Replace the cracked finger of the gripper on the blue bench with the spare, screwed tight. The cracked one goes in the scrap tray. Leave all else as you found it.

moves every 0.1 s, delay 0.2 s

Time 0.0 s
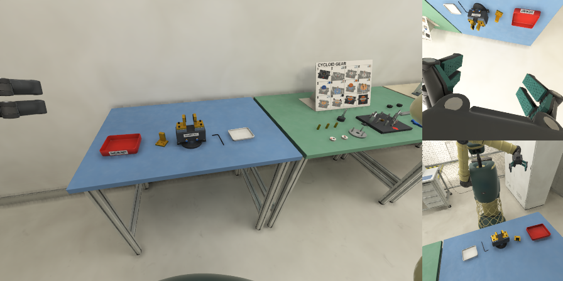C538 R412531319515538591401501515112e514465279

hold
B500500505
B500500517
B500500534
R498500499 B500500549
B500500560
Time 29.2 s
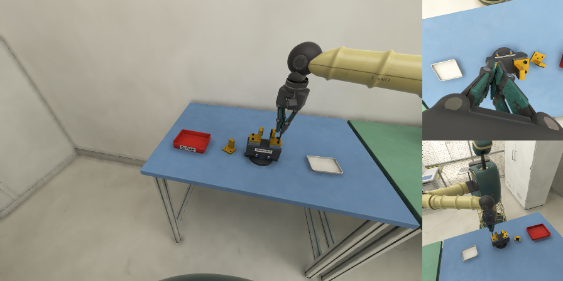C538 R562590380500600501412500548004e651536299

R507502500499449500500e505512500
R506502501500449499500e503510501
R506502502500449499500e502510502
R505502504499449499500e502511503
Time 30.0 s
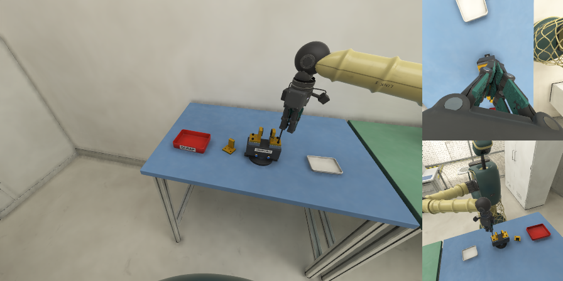C538 R567589382500600500447500415004e654545299

R499501507500450499500e497508508
R498501506500449499500e497511509
R498501506500449500500
R496501505500449500500
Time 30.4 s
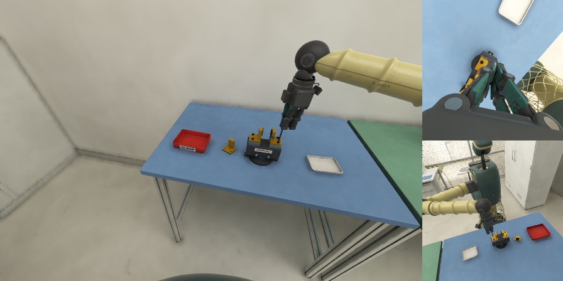C538 R568589384500600500519500402004e654548302

R495501505500447499500
R493501504500447499500
R493501503499447500500e497510508
R493501501500447500500
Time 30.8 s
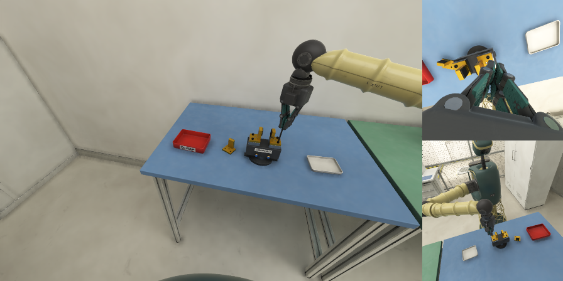C538 R566589387500600501582500443004e652550305

R493501500500447500500
R494501499500457500500
R496501499499477500500
hold
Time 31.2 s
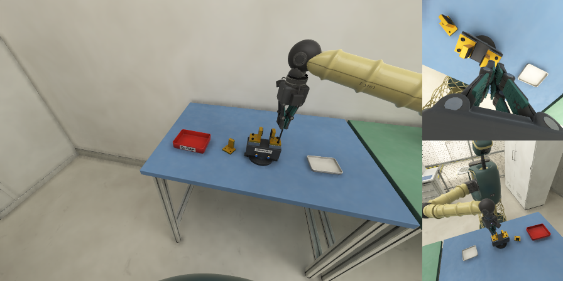C538 R563589387500600501599500516004e651552307

hold
R500497500500503500500
R501494500500509500500
R503494500500527500500e501498498
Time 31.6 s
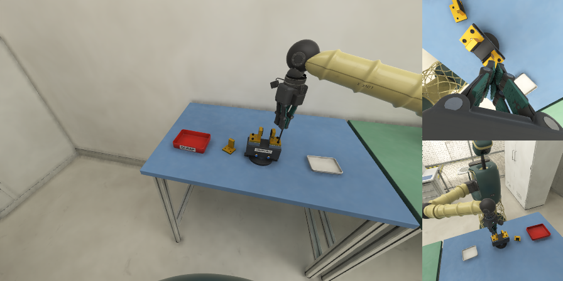C538 R563589387500600500596500528004e651552308

R505497499500544500500
R506499499500551500500
R506499498500553500500
R505499496500553500500e503495494
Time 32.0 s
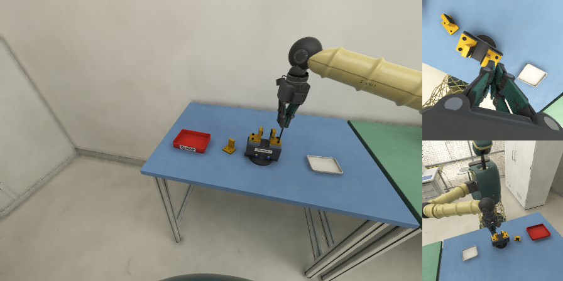C538 R565588387500600500598500481004e651550306

R504499496500551500500
R504500495500551500500
R503500494500551500500
R501499493500551501500e503494493
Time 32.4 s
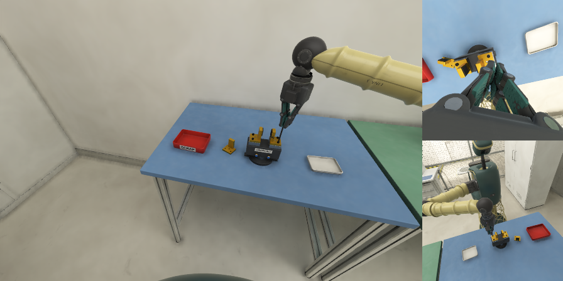C538 R567588386500600500556500417004e653547303

R500499493500551501500e502496495
R499499494500551500500e502495495
R498500494500551500500
R496500494500551500500
